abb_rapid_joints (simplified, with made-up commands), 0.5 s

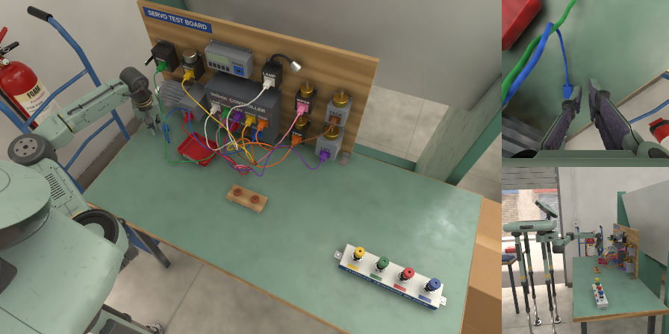R joints -76 101 90 93 -97 -87 -62, 715 274 42, 6 6 -100, -70 72 0, 12. Torso joints 598. Base. Camera 143 -494 1008, 48 30 -83, 45 -89 -6
MoveAbsJ [-75.9,101.0,90.1,93.4,-96.7,-87.0,-62.0], v10, fine, tool0;
g_MoveTo 12.0;
Set_torso [597.9];
Set_base [0.0,0.0,0.0];

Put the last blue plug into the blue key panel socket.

MoveAbsJ [-71.2,101.7,91.2,91.0,-97.3,-86.6,-64.1], v80, fine, tool0;
g_MoveTo 28.0;
Set_torso [596.9];
Set_base [0.0,-0.1,0.0];
